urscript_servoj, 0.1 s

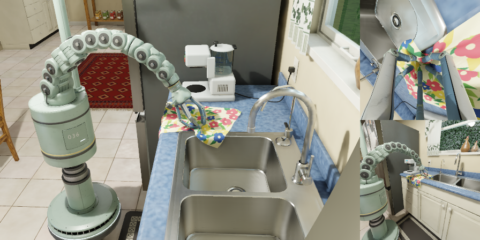R joints -18 17 -13 15 15 12 -103, 634 392 950, 46 26 -85, -69 71 -16, 36, tips 0 -25 191, 18 -6 190, 13 17 190, -15 21 191, -24 -8 191. Torso joints 112. Camera 1551 -505 1707, -66 56 -49, 66 75 -2
servoj([-0.3181, 0.3004, -0.2262, 0.2594, 0.2534, 0.2024, -1.7964])
rq_move(205)
set_thumb([0.000, -0.025, 0.191])
set_index([0.018, -0.006, 0.190])
set_middle([0.013, 0.017, 0.190])
set_ring([-0.015, 0.021, 0.191])
set_little([-0.024, -0.008, 0.191])
set_torso([0.112])

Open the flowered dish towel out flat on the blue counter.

servoj([-0.3219, 0.2902, -0.2182, 0.2591, 0.2596, 0.2136, -1.8101])
rq_move(202)
set_index([0.023, -0.008, 0.191])
set_middle([0.015, 0.020, 0.191])
set_little([-0.024, -0.007, 0.191])
